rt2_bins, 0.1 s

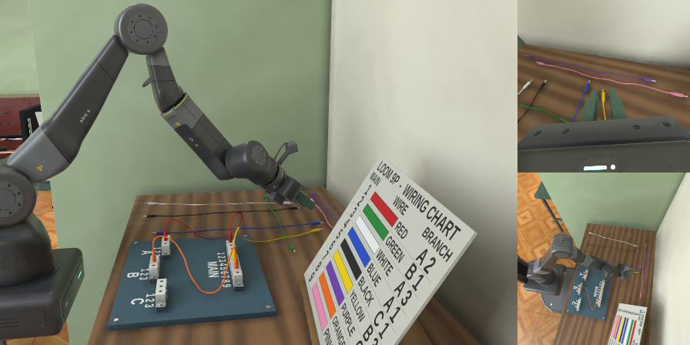R 731 130 92, 72 32 -62, 37 -93 -5, 19. Base. Camera 428 -1018 479, 15 96 -25, 99 -16 -1

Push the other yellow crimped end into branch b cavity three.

0 133 133 118 125 125 138 212 128 128 128
